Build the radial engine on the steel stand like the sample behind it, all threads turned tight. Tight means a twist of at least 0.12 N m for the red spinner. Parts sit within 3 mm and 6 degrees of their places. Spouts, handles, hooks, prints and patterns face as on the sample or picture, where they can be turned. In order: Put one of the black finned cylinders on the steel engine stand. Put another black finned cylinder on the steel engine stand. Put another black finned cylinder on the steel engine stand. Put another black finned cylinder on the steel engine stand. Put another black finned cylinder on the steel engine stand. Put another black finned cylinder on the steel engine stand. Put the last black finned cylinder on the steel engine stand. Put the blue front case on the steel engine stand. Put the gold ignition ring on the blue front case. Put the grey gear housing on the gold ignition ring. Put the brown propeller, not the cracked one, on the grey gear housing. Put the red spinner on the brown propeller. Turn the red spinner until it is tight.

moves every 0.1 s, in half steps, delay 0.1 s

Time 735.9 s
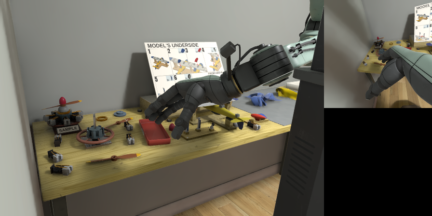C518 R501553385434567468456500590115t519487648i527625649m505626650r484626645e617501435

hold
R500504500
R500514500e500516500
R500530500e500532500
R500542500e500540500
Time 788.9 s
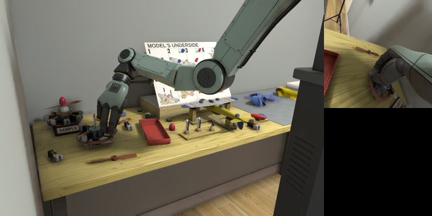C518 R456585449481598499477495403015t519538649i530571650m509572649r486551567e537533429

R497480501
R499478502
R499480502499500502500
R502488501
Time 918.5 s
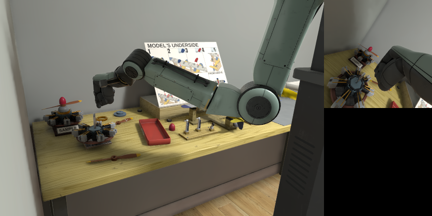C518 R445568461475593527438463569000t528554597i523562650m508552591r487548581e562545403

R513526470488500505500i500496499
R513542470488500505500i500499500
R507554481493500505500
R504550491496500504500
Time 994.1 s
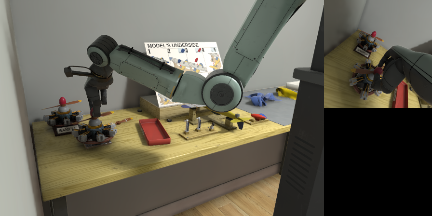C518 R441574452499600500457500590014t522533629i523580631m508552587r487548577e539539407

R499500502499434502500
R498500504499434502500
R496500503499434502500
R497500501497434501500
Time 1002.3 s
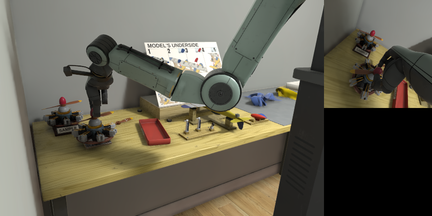C518 R441574452499600499458501591015t522532629i523579631m508553582r487550572e539539408

R499500502498432504500
R497500501498434504500
R497500501497436501500
R497500501497436501500
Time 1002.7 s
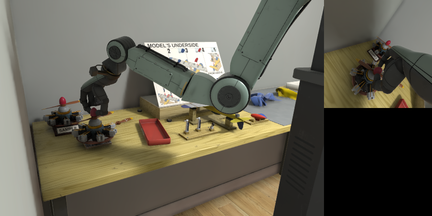C518 R441574453499600498422501563014t522533628i523579631m508553582r487550572e546541411

R497500501498436504500
R497500501496436503500
R497500501496434503500t501500501
R496500498497430501500
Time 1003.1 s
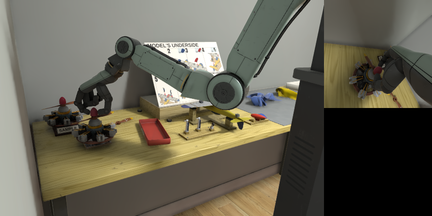C518 R441574453500600496401500512014t521533628i523579631m508553582r487550572e544540416

R496500498497428501500
R496498498497426501500m500499503r500499503
R498498499497422501500
R498498499497420501500
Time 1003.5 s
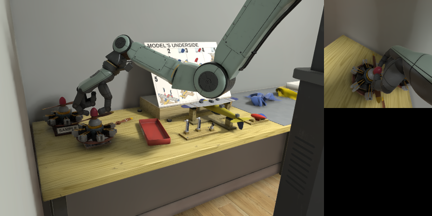C518 R440575452501600496409499458014t522533629i523579631m508553582r487550573e536534426

R498500499496424500500m500500501r500500501
R499500497496426500500m500500503r500500503
R500498496497432501500m500500504r500500504
R499496497500442500500
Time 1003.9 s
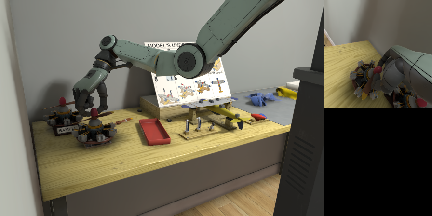C518 R440575452502600495442497419014t522533629i523579631m508552585r487549575e521521436

R501498498500448500500m500500502
R501498498500448500500r500499501
R499498497500454500500
R498498499500462500500
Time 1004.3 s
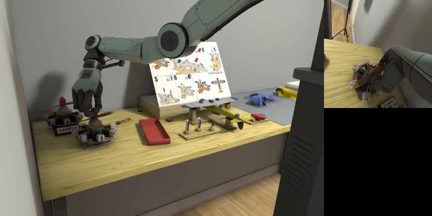C518 R440575452503600496489496401014t522533629i523579631m508552589r487549579e509507441

R501500498500466500500
R501498498500478500500
R500498500500492500500
hold
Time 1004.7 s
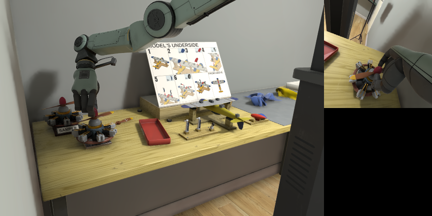C518 R440574451504600496513496401014t522533629i523579631m508552589r487548579e500495442

R502500501500500500500
Rt500501500i500499500
R498500499503500504500t500504500i500495500
R501500498505500507500t500505500i500494500
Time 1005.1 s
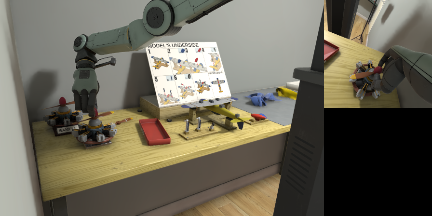C518 R440574451504600496514496401013t522533629i523579631m508552589r487548579e500494443

R504500496506500505500i500500499
Rt500500499i500498498
Rt501504497i501495497m500500498r500501498
Rt501507496i501492497m500500496r500500496
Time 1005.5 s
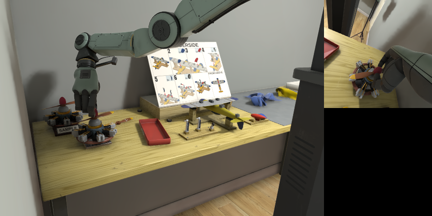C518 R440574451500600500514500401010t522535630i523577631m508552589r487548579e504502440

R500498500500510500500i501494498
R502498501499530502500t501504498i500497499m500500496r500500497
R501498503499550502500t501503499i500498500m500500496r500500497
R501500503497562501500m500500496r500500497
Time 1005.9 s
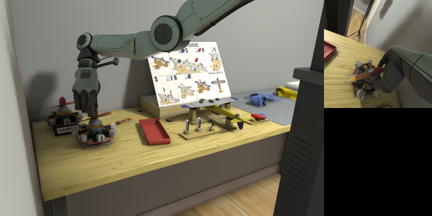C518 R440574451500600500504500400009t522535629i524575630m508552585r487548575e507507439

R501500503497566501500t501504498i501496498m500500496r500501497
R501500503499570502500t501505498i501495498m500500496r500501497
R501500503499574502500i501494498m500500496r500501497
R502500501499578502500t501506497m500501497r500501497
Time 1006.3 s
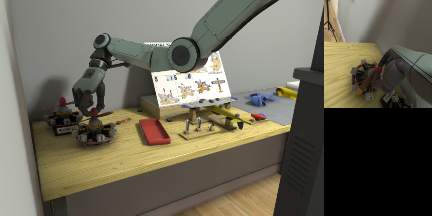C518 R440574452500600499456499410009t522535629i524576630m508552579r487549571e521521435

R502500501499582502500t501507497i501493497
R502500501499582502500m500501499r500501498
R502500501499578502500t501509497i501492497r500502499
R502500501499574502500t502509497
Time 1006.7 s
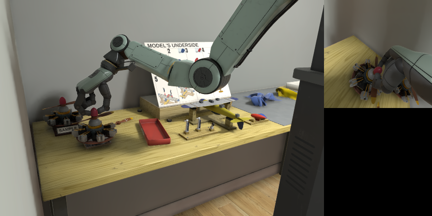C518 R440574452498600498412498452009t522536628i524575630m508553576r487550568e536534426

R502500501499570502500
R502500501501568503500
R502500501501566503500
R502502501500564500500
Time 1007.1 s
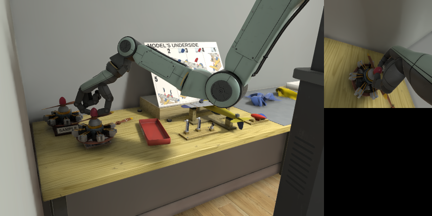C518 R441574452496600498400496504009t522536629i524575631m508554576r487552568e546540416

R502502501500562500500
R502500501502562501500
R501502498502564501500
R501502498500564500500
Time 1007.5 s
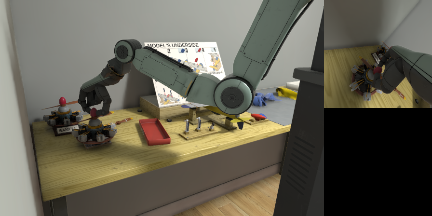C518 R441574453495600499414496550009t523536629i524575631m508554576r487552568e549542410

R501500498500564500500
R500502500500564500500
R500502500498568499500
R501500498498572499500
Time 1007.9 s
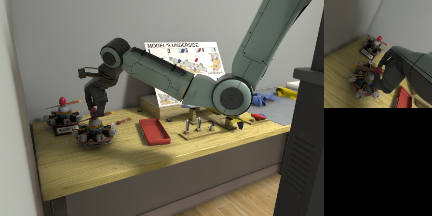C518 R442574452494600501448496585009t522536629i524575631m508554576r487552568e545541407

R499502497499576497500
R498502499499580497500
R498500499498580499500
R498500499498570499500
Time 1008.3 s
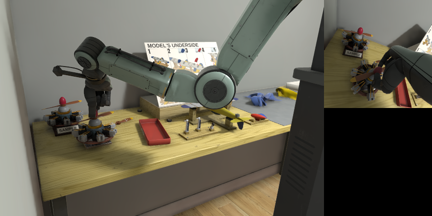C518 R442575452495600503503497600009t522536629i524575631m508554576r487552568e531535406

R498500499499558497500
R500500500499536497500
R499500502498514499500
hold
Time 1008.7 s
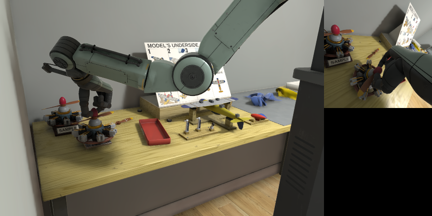C518 R442574451496600504543498590009t522536629i524575631m508554576r487552568e519528407

hold
Rt501506498i501495498
Rt500501500i500499500
Rt500499500i500501500
hold
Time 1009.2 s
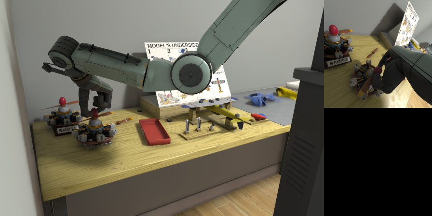C518 R442574451496600504546498589010t522535629i524575631m508554576r487552568e518527407

R499502502497498496500t500499499
R499500502496498496500t500499500i500501500
R499500502496500496500t501497500i500502500
R499500502496496496500i500503500
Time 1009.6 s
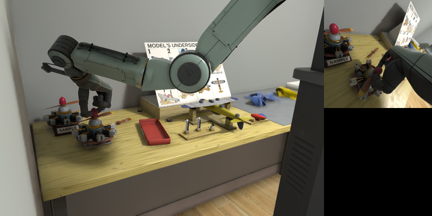C518 R442574451498600502545499589013t522533629i523577631m508554576r487552568e517527408

R501500503497478496500i500501500
R501500503498458499500t500501500i500501500m500499504r500498503
R502500501499438502500m500498508r500497507
R502498501498424504500t500502500m500499508r500497508
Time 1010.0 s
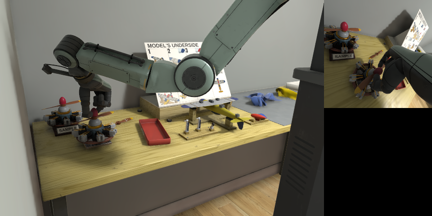C518 R442575452500600500524500597015t522532629i523579631m508553578r487551570e521529408

R501500503498420504500m500500506r500499505
R500500504498422504500
R499500502498426504500
R499500502500430504500
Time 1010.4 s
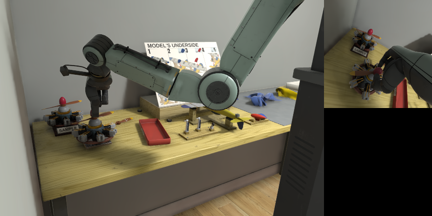C518 R442574452500600498465502594014t523533629i523579631m508552586r487549576e536538407

R499502502500432504500t499501499
R499500502498432504500
R496500503498434504500
R497502501497436501500
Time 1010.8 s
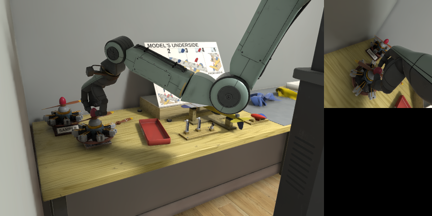C518 R441574453499600497422501563013t522533628i523579631m508552586r487549576e545541410

R497500501497436501500t500501500
R497500501496436503500
R497500501496436503500
R497500501496434503500
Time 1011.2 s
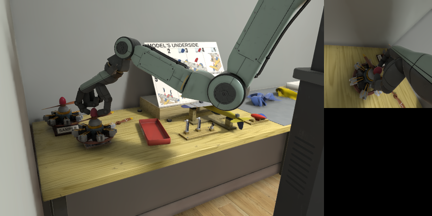C518 R441575453500600496403501525013t522533628i523579631m508552586r487549576e546540415

R496500500497432501500
R496500498497430501500
R496498498496426503500t500500501
R498498499496422503500t500499500
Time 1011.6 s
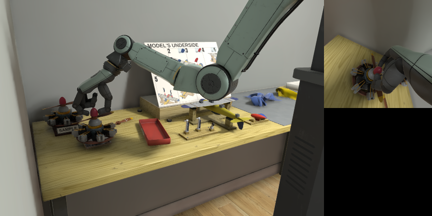C518 R440575452501600496406499467013t522534628i523579631m508552586r487549576e539536423

R498498499497420501500
R496500498497424501500m500500501r500500501
R497498496497428501500m500500502r500500502
R500498496498432499500m500500503r500500503
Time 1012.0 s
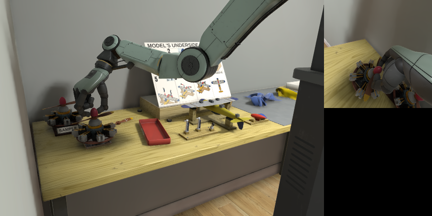C518 R440575452502600495440497420014t522533628i523579631m508552587r487549577e526525433

R501496498498438499500
R501498498498442499500
R499498497499446502500
R499498497499454502500
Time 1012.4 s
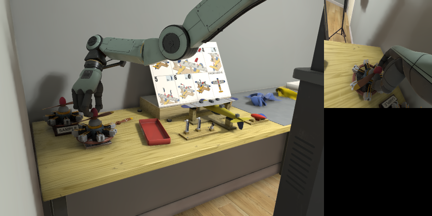C518 R440575452504600495479496402014t522533628i523579631m508552589r487549579e512511440

R500498500500460500500
R500498500500468500500
R500498500500484500500
hold
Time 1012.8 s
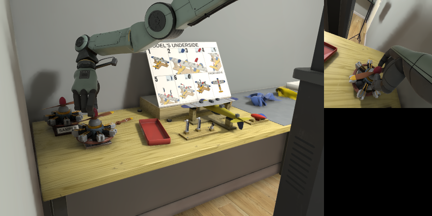C518 R440574451504600496511495401014t522533628i523579631m508552589r487549579e501496443

hold
R501500498504500504500i500499499
R502500496509498509500t500504500i500495499
R504500496t500505500i500495500
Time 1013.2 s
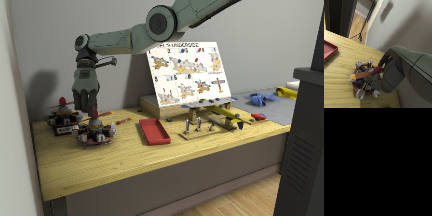C518 R440575451502600498512498401013t522533628i523579630m508552589r487549579e502498442

Ri500495500
Rt501500499i500499499
R500502500500504500500t501504498i501497498m500500498r500500498
R500500500500520500500t501507497i501494497m500500496r500500496
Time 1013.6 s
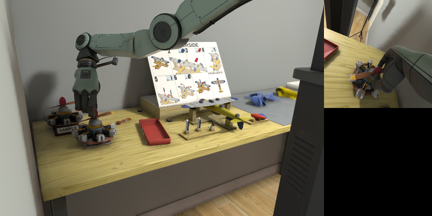C518 R440574451500600500512500401010t522534629i523576631m508552589r487549579e505504439

R502500501498538499500i501494497
R501500503497554501500t501508497i501492497m500500496r500500497
R501500503499564502500m500500496r500500497
R501500503499568502500m500500496r500500497
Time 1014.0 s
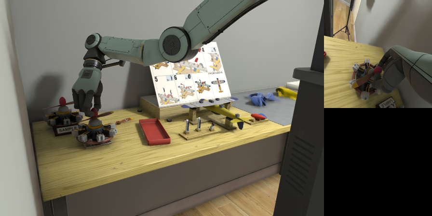C518 R440574451500600499480499402008t522536628i524575630m508552584r487549575e512512438

R501502503499572502500m500500496r500501497
R501502503499578502500m500500496r500501497
R503500504499582502500
R504502502499580502500t501508497m500501497r500501497
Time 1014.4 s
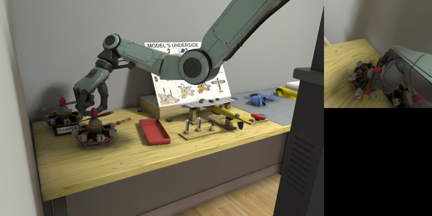C518 R440574452499600499430498429008t522536628i524575630m508552579r487550571e527527432

R504502502499580502500
R502502501499578502500
R502502501499572502500m500501499r500501499
R502502501499568502500
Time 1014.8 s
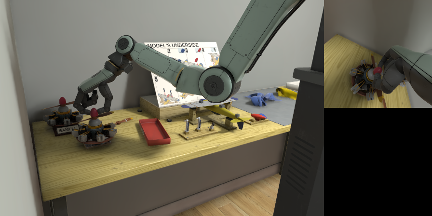C518 R440574452497600498402497481009t522536628i524575630m508553576r487551568e541537422

R502502501501566503500
R502502501502564501500
R503502499500562500500
R503504499500562500500
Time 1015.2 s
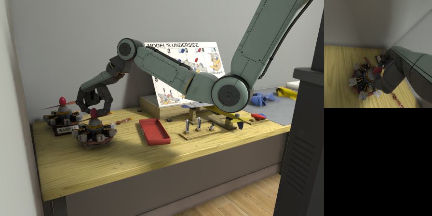C518 R441574452496600499405496530009t522536629i524575630m508554576r486552568e548541413

R503502499500564500500
R503502499500564500500
R501504498500564500500
R501502498501564498500
